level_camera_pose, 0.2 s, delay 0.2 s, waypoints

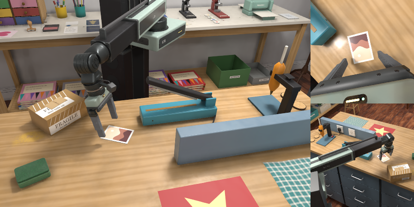R -171 628 748, 21 98 -6, -27 -1 -96, 104. Camera 1550, 1 58 82, 100 -2 0
R457657437521598494473499404104

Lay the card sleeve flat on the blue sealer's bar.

R457663437522597493473499404104
